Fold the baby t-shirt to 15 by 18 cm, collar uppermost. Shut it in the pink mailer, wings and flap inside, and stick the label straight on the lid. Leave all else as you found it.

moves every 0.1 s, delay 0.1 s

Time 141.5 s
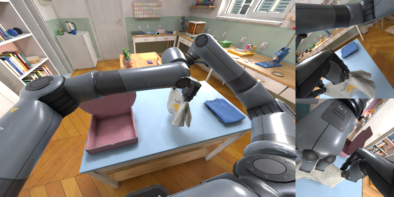C543 R542584362507600501402507482000t513539623i524551625m506545563r486543556e607570303 L551584339501600501409502458000t515463624i524450625m506450623r487452621e444545298 E486543

R477493492500501501500 L475494492499501501500
R474496492500501501500 L473497491499501501500
R471498491500501501500 L470498491
R468499490500501501500 L466498491500501500500
R464499489500501502500 L463498490500502500500e467501488
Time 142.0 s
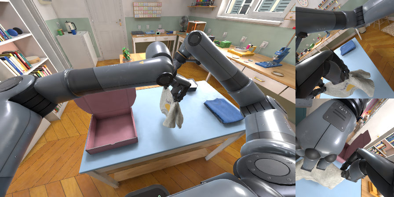C543 R528581358505600501401505483000t513539623i524551625m506545563r486543556e603570307 L537580333500600500409500459000t515463624i524450625m506450623r487452621e429545295 E486543

R462499489500501502500 L461499489e466499485
R461499489500501501500 L459499489500501501500
R459499489500502501500 L458499489500501501500
R458499489 L458499490500501500500
R459499489500501501500 L458500490500502500500
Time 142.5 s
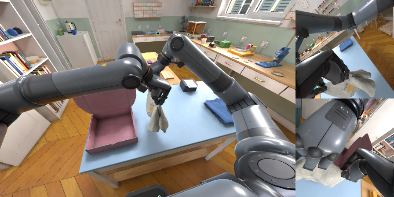C543 R508580352503600500401503486000t513539623i524551625m506545563r486543556e594572313 L515580328500600500408500461000t515463624i524450625m506450623r487452621e410546286 E486543

R460499489500501502500e478498512 L459500490
R461500490 L461499490499501501500
R463500490500501501500 L463499491499501501500e475498472
R466500491500501501500 L465500492e478497472
R468500492500501501500 L467500492500501500500e481499473
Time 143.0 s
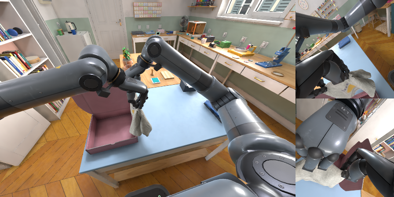C543 R486580346501600500401501488000t513539623i524551625m506545563r486543556e581571319 L493579322500600500407500464000t515463624i524450625m506450623r487452621e394548271 E486543

R470500492 L469501492e483500473
R471500492 L471501493e486496474
R473501493 L473502493499500501500
R474502494 L474501494
R475503494 L475503494
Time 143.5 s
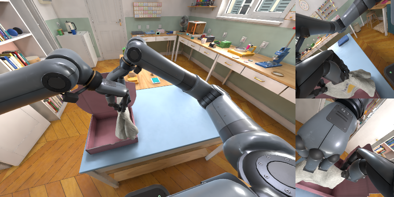C543 R469580342501600500401501489000t513539623i524551625m506545563r486543556e569570323 L477580318500600500407500464000t515463624i524450625m506450623r487452621e385547256 E486543

R475503493 L475503494
R477503493 L476503494
R478503494 L478504494
R479504495 L479504495
R480504495 L480504496
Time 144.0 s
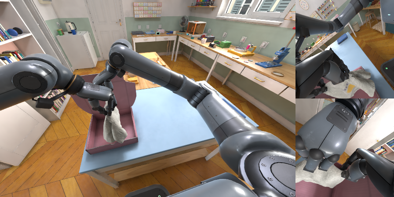C543 R456582339501600500401501489000t513539623i524551625m506545563r486543556e558569324 L463582314500600500407500464000t515463624i524450625m506450623r487452621e380545243 E486543

R481504495 L481504496
R482504496 L482504496
R483504496 L483504496
R484504496 L484504496
R485504496 L485504497
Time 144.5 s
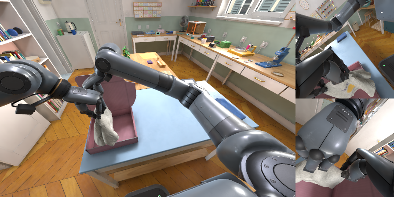C543 R446585337501600500401501489000t513539623i524551625m506545563r486543556e550569324 L453584312500600500407500464000t515463624i524450625m506450623r487452621e379543234 E486543

R486504497 L486504497
R487504497 L487503497
R488503497 L488503498
R489503497 L490503498
R490503498 L491503498
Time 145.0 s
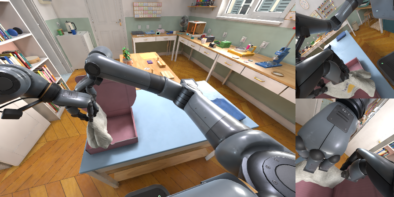C543 R438587335501600500401501489000t513539623i524551625m506545563r486543556e543569323 L445586310500600500407500464000t515463624i524450625m506450623r487452621e379541227 E486543

R494502498 L494502498
hold
hold
hold
hold
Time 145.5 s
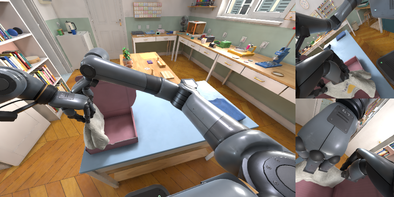C543 R435588334500600500401500489000t513539623i524551625m506545563r486543556e541569323 L442587310500600500407500464000t515463624i524450625m506450623r487452621e379540225 E486543

hold
hold
hold
hold
hold
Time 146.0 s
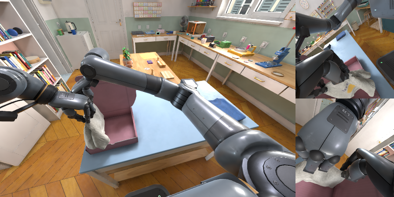C543 R435588334500600500401500489000t513539623i524551625m506545563r486543556e541569323 L442587310500600500407500464000t515463624i524450625m506450623r487452621e379540225 E486543

hold
hold
hold
hold
hold
